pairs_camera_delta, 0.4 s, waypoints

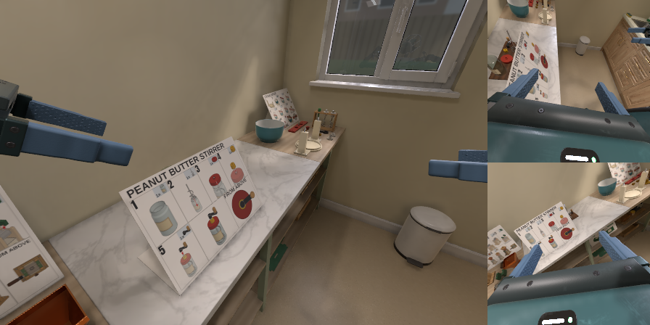R 302 -1 286, -51 -8 86, 86 -14 50, 110. L -164 -29 235, 64 18 75, 67 34 -66, 110. Base. Head 8 29. Camera 547, 0 -88 -48

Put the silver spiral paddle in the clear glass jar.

R: position x=+0 y=+0 z=-1 rotation rx=+0.1 ry=+0.0 rz=+0.0 | L: position x=+0 y=+0 z=-1 rotation rx=+0.1 ry=+0.0 rz=+0.0 | base forward=+38 left=-20 turn_left=+0.0
